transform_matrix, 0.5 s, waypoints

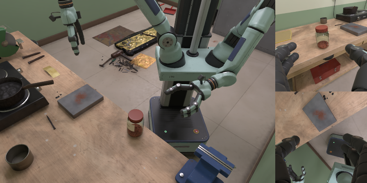R 335 -707 315, 18 15 -97, -98 -8 -19, 110, tips 0 -67 177, 15 65 178, -15 65 178. L 548 -238 145, 34 -90 -28, -94 -35 -3, 124, tips 0 74 176, 15 -73 178, -15 -73 178. Camera 1214 -473 835, -73 5 -68, 4 100 4
right matrix: 0.109 -0.977 0.181 0.335 -0.986 -0.083 0.148 -0.707 -0.129 -0.195 -0.972 0.315; gripper: 0.110; thumb: 0.000 -0.067 0.177; index: 0.015 0.065 0.178; middle: -0.015 0.065 0.178
left matrix: 0.071 -0.937 0.342 0.548 -0.276 -0.348 -0.896 -0.238 0.958 -0.031 -0.283 0.145; gripper: 0.124; thumb: 0.000 0.074 0.176; index: 0.015 -0.073 0.178; middle: -0.015 -0.073 0.178

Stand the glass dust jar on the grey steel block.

right matrix: -0.477 -0.878 0.038 0.384 -0.877 0.479 0.050 -0.716 -0.062 -0.010 -0.998 0.297
left matrix: 0.121 -0.890 0.440 0.548 -0.234 -0.457 -0.858 -0.319 0.965 0.000 -0.263 0.113; gripper: 0.125; thumb: 0.000 0.075 0.176
